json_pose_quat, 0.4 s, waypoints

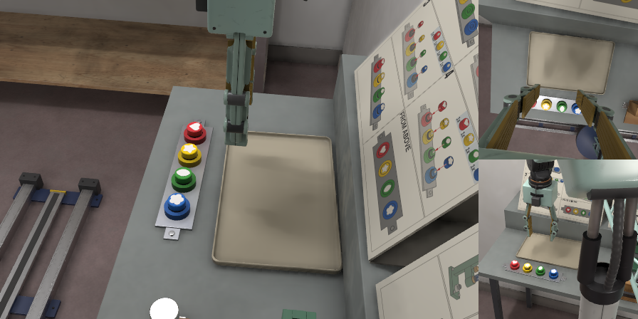R 711 557 152, 0 0 -100, 0 -100 0, 90. Camera 756 -47 635, -5 72 -70, 99 10 3
{"arm": {"position": [0.711, 0.557, 0.152], "rotation": [0.001, 1.000, 0.002, -0.001], "gripper": 0.090}}

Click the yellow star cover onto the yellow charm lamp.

{"done": true}
